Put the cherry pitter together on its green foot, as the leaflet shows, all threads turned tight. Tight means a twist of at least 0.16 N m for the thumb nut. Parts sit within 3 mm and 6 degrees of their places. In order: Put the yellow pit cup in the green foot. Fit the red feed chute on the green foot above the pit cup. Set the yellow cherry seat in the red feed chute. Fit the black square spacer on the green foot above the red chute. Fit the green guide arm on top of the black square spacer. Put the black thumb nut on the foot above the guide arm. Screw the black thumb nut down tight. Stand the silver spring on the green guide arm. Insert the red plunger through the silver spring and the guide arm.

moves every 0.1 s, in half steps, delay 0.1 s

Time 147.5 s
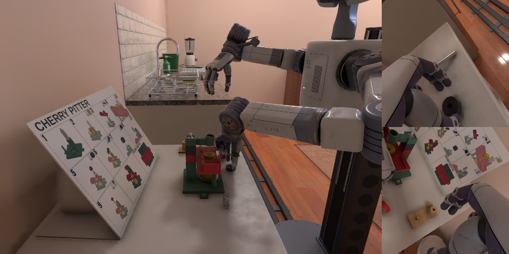C519 R526540477500600500418500442062t515508625i524585626m506586625r490540566l479539559e553508574 L533592428500600500502500400044t515481624i523423625m506422625r490460565l479461559e588535347

Lt500492499i500505500m500504500r500500498l500500499
Lt499504501i500499501m500500501r500500501l500500501
Li500499500
hold
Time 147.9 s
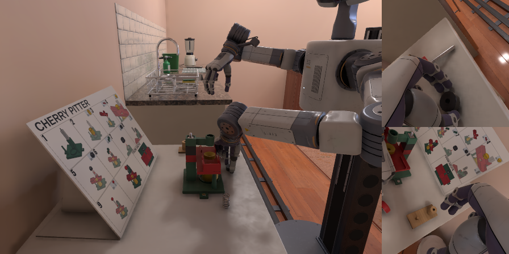C519 R526540477500600500418500442062t515508625i524585626m506586625r490540566l479539559e553508573 L532594427500600500501500400036t515477624i523426626m506425625r490460565l479461559e588536348

Lt500495500i500506500m500505500
Li500505500
Li500505500m500505500
Lt500494500i500506500m500505500
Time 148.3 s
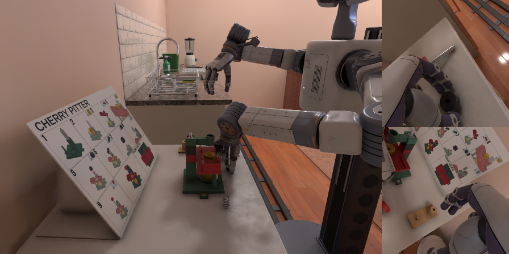C519 R526540477500600500418500442062t515508625i524585626m506586625r490540566l479539559e553508573 L532594427500600500501500400034t515478625i523429626m506428625r490460566l479461560e588536348

Lt500495500m500505500
Lt500495500i500506500m500505500
Lt500498500i500502500m500501500
Lt501492498i500504499m500503499r500500499l500500499
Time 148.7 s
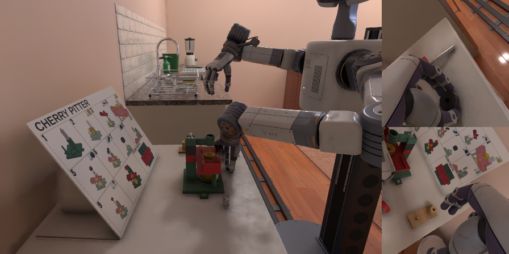C519 R526540477500600500418500442062t515508625i524585626m506586625r490540566l479539559e553508574 L532594427500600500501500400026t515474625i524433626m506433626r490460566l479461560e588536348

Lt501485496i499507498m500505498r500500497l500500497
Lt502480494i499509497m499508497
L502488501t502482494r500500497
L508466505t502482494i499510497m499510496r500500497l501499498
